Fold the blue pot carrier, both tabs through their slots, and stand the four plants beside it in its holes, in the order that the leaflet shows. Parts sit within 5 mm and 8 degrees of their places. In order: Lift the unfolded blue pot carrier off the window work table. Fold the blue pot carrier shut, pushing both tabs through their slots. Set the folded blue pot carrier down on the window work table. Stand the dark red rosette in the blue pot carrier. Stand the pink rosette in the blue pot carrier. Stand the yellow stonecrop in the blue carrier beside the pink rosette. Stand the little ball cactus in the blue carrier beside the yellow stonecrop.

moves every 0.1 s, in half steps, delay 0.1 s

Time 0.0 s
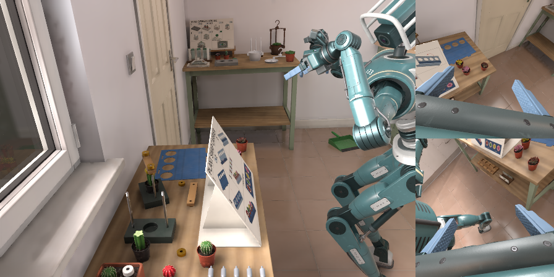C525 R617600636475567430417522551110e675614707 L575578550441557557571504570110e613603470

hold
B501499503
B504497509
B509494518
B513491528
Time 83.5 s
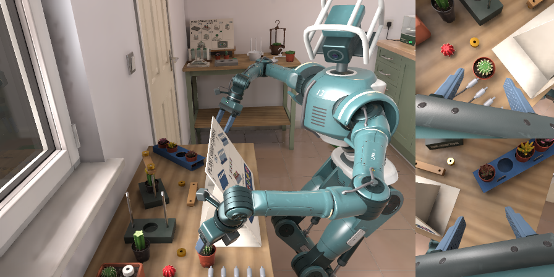C525 R504640582455586477454500589075e563595662 L494656424469586541580500560075e585616410

L482546519
L482548522e483512511
L485542519
L490528513
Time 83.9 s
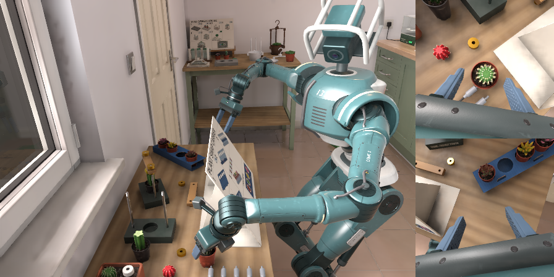C525 R504640582455586477454500589075e563595662 L490665428469586541580500560075e582618412

L495516506
L498504501
hold
L502498499500500500477
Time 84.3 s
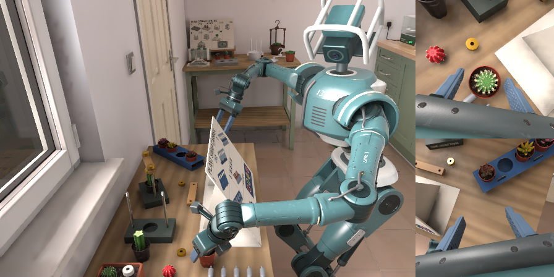C525 R504640582455586477454500589075e563595662 L489669429469586541580500560075e581620413

hold
L500500500
hold
hold
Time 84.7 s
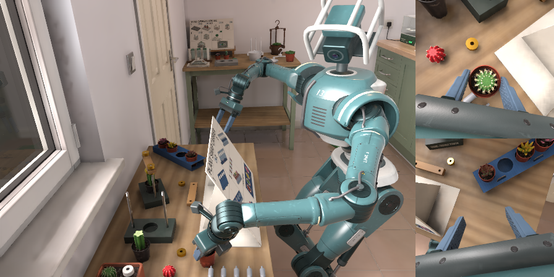C525 R504640582455586477454500589075e563595662 L489669429469586541580500560054e581620413

hold
L500500500500500500497
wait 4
L500472500
L502442499
L512416496
L528406491500498500500
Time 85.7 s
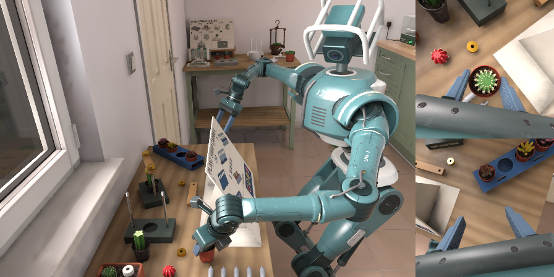C525 R504640582455586477454500589075e563595662 L489663429469586541580500561054e581617412

L551412484500492500500
L568422480500490500500
L577426486500488500500
L578428500503486500500
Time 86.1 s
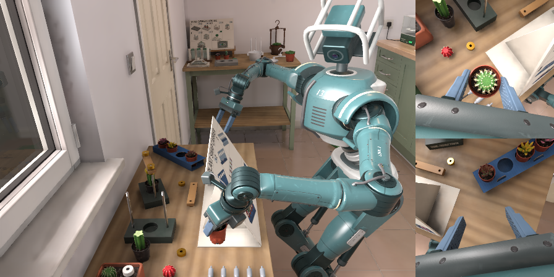C525 R504640582455586477454500589075e563595662 L502642425466586538576501565054e597608405

L573432522502480499500
L566436543500476500500
L556442563500472500500
L549444576502470499500
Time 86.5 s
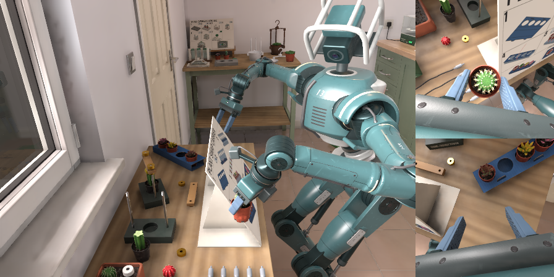C525 R504640582455586477454500589075e563595662 L518627432460586532564501577054e612601402

L539450583503470500500
L531454590503472500500
L522460597502476499500
L511468595502480499500
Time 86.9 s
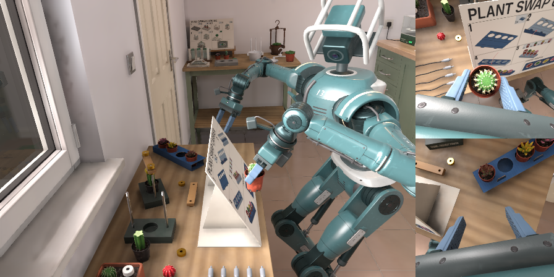C525 R504640582455586477454500589075e563595662 L525618448454586524548500588054e612600402

L504478578502486499500
L502486554502492499500e446498509
L501494527
hold
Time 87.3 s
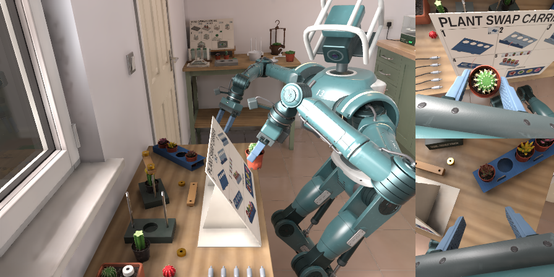C525 R504640582455586477454500589075e563595662 L527612465452586519537500593054e596600404

L500500500500500500500
hold
hold
B500498500
B499496499
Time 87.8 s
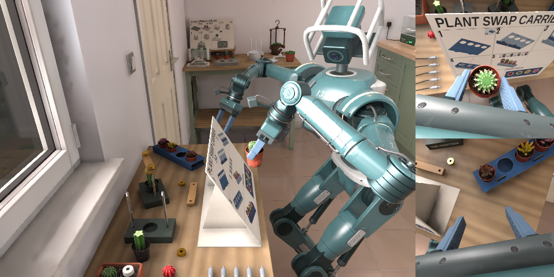C525 R504640582455586477454500589075e563595662 L527612466452586519537500593054e596600404

B499493498
B499491497
B498488497
B498485496
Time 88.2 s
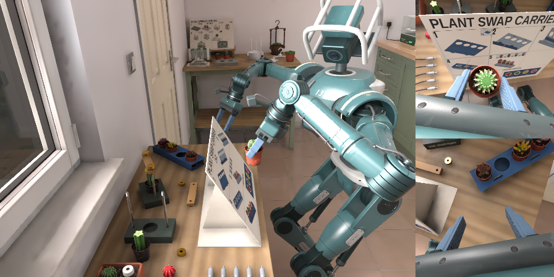C525 R504640586455586477454500589075e564595666 L527612470452586519538500593054e595600409

B498482495
B497480495
B497478494
B496476493
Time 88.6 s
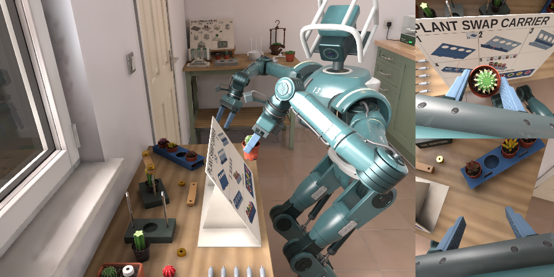C525 R505640596455586478456500590075e566595676 L526612479453586520539500592054e593600418

B496473493
B496472493
B496470492
B495468491
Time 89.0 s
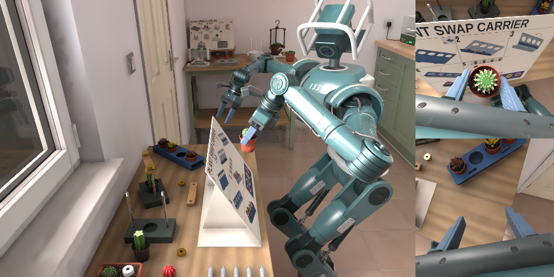C525 R507640611454586479458500591075e569595690 L525612493453586521541500591054e590600431

B495466491
B495465491
B495464490
B495463490
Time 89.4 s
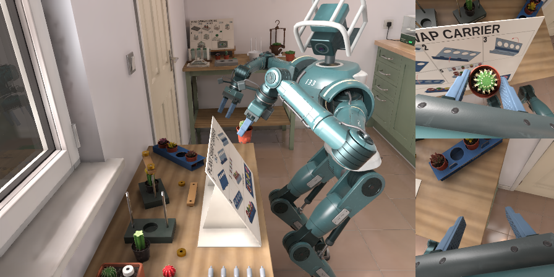C525 R509640627454586480460500592075e573595702 L524612509454586522543500590054e588600443

B495463490
B494462490
B494461490
B494461490
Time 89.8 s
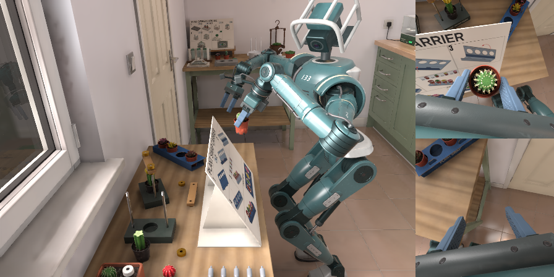C525 R512640650453586482463500593075e579595725 L523612532454586524546500589054e585600466

B494461489
B495461489
B495461490
B494462490
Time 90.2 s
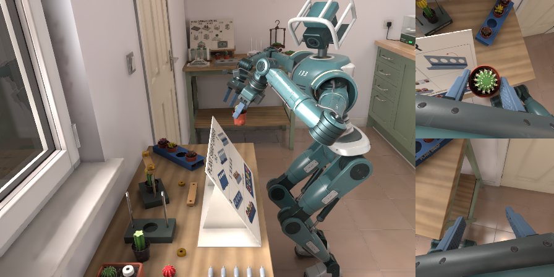C525 R516640671452586483466500594075e586595744 L523612552455586525549500587054e583600485

B494463490
B495464490
B495465491
B495466491
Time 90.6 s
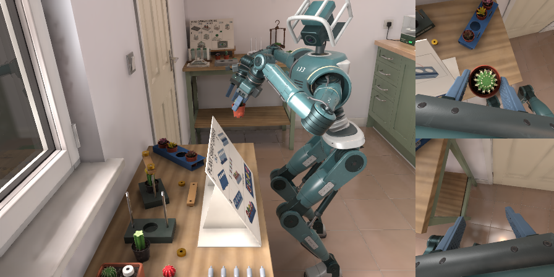C525 R520640690452586485469500595075e592595761 L524612572456586527552500586054e581600502

B495468491
B496470492
B496472493
B496473493
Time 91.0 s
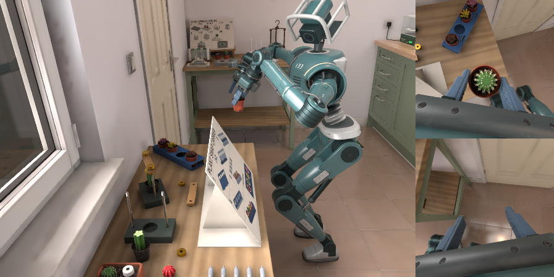C525 R524640705452586486471500596075e597595772 L525612587457586527554500584054e581600513

B497475493
L500500500 B497477494
B497480495
B497483495
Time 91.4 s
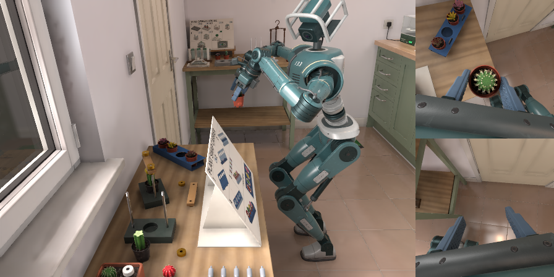C525 R527640719451586487473500596075e602595784 L526612600457586528556500583054e580600526

B498485496
B498487497
B499490497
B499493498
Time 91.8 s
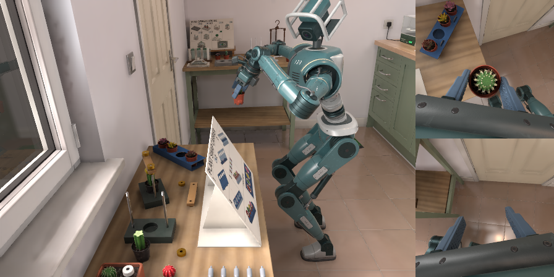C525 R530640727451586487475500597075e605595792 L527612609458586529557500582054e580600534

B500496499
hold
hold
hold
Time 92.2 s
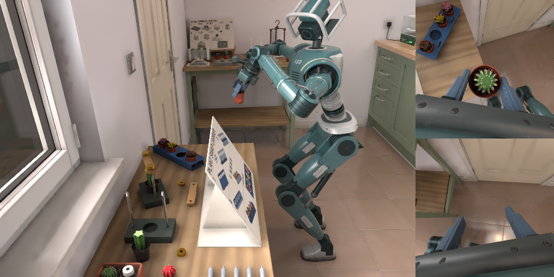C525 R531640729451586488475500597075e606595793 L527612611458586529557500582054e580600535

hold
hold
L478510492500496500500
L454522483500494500500
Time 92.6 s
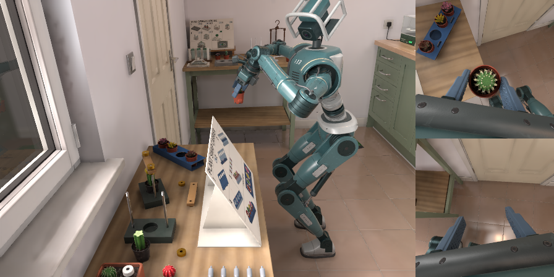C525 R531640729451586488475500597075e606595793 L525613610457586529556500583054e580601535

L435532475500492500500
L422538470500488500500
L416542467500486500500
L413542468499486502500
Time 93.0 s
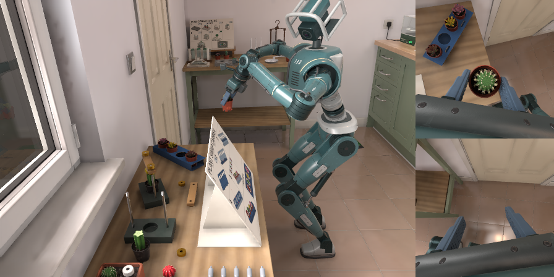C525 R531640729451586488475500597075e606595793 L509621604456586525549500587054e577604537

L413542468499486502500
L414542469500486500500
L416542467500486500500
L414540466500488503500
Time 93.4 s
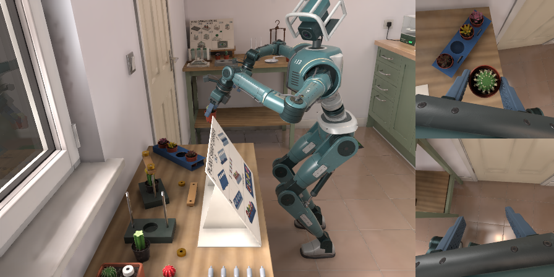C525 R530640729451586488475500597075e606595793 L492629598454586521541500591054e572607540

L413542468500488503500
L414544469499486502500
L417542469499486502500
L420544471499488502500
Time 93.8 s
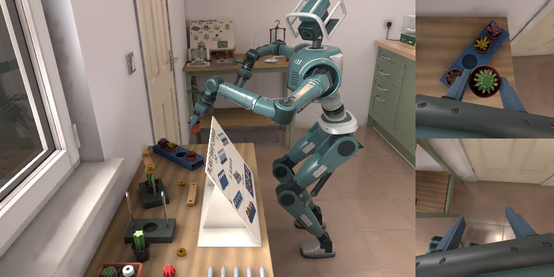C525 R530640729451586488475500597075e606595793 L473639591452586516532500595054e565611547

L437548477500492500500
L453548482502496501500
L466544488500498503500
L477538494
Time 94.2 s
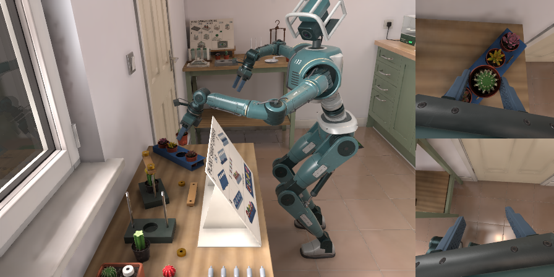C525 R530640729451586488475500597075e606595793 L460650586451586514527499596054e558614555

L487522497
hold
hold
hold
L504522498
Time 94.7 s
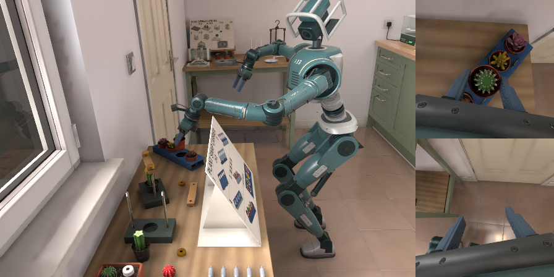C525 R531640729451586488475500597075e606595793 L457654585450586514527500596054e557616557

L507546495
L505556497
L501550498
L500540500
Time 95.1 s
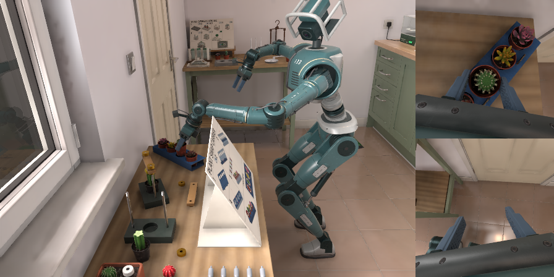C525 R530640729451586488475500597075e606595793 L458662585450586514527500596054e558619556

L500526500500498500509
L500514500
hold
hold
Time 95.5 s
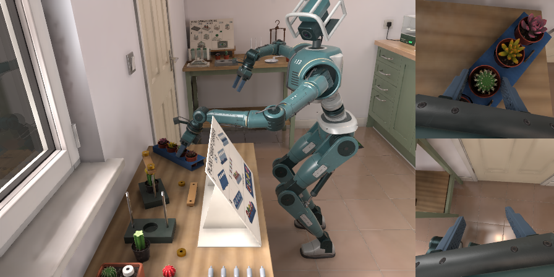C525 R530640729451586488475500597075e606595793 L458668585450586514526500596063e558622557

L503496500
L510478498
L519454495
L523430493
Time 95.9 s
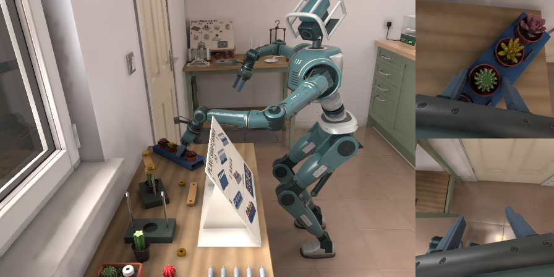C525 R530640729451586488475500597075e606595793 L460665584450586514526500596063e560620554

L526418493500500500507
L532416490500490500500
L537422486500480497500
L541436484500470497500e517466475
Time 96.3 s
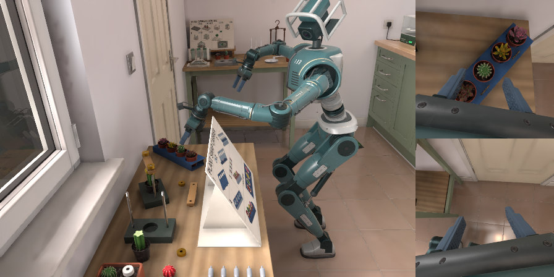C525 R530640729451586488475500597075e606595793 L466650583449585512523500597070e563615550

L547450484501462498500e519474477
L547458484501460498500
L541464484500464497500
L530474488500474497500
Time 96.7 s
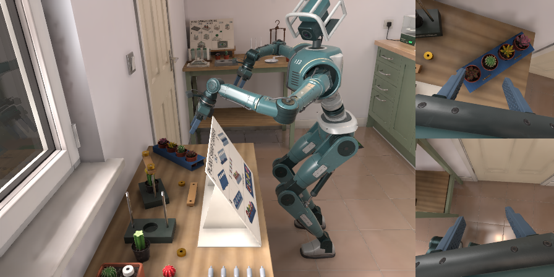C525 R531640729451586488475500597075e606595793 L475637579449586499497500600070e567610545

L519484492500484500500
L508494496500492500500
hold
hold
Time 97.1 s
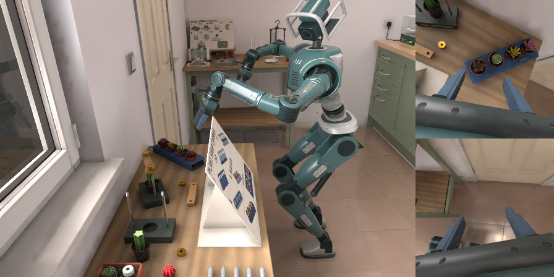C525 R531640729451586488475500597075e606595793 L480633577450586491483500598070e568608543

hold
hold
hold
hold
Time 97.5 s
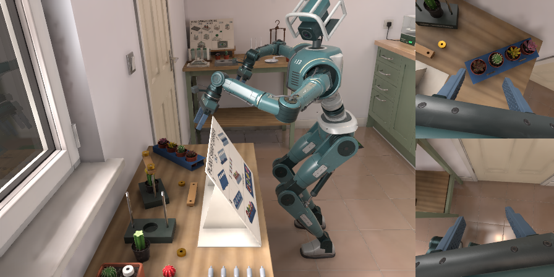C525 R530640729451586488475500597075e606595793 L480633577450586491483500598070e568608544

hold
hold
hold
hold
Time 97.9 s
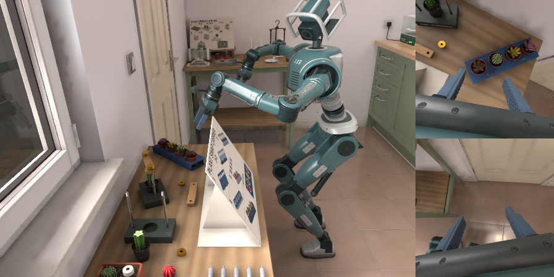C525 R530640729451586488475500597075e606595793 L480633577450586491483500599070e568608544

done
